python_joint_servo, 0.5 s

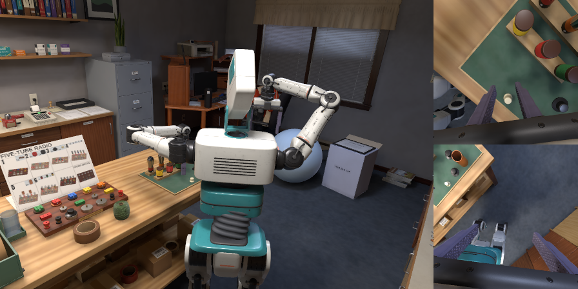R joints 148 35 -108 102 -42 98 -117, 341 -150 406, 0 0 -100, 0 -100 0, 128. L joints 88 57 -95 105 -93 84 -27, 446 284 85, -1 1 -100, 97 26 -1, 45. Torso joints 381. Base. Camera -1086 44 884, 93 3 -37, 5 -100 5
right.servo_j([2.586, 0.619, -1.891, 1.787, -0.726, 1.718, -2.047])
right.gripper.move(0.128)
left.servo_j([1.530, 1.001, -1.655, 1.837, -1.621, 1.473, -0.470])
left.gripper.move(0.045)
torso.move(0.381)
base.move(0.000, 0.000, 0.000)

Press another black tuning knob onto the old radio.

right.servo_j([2.586, 0.619, -1.891, 1.787, -0.725, 1.718, -2.046])
left.servo_j([1.504, 0.635, -1.629, 1.472, -1.618, 1.469, -0.469])
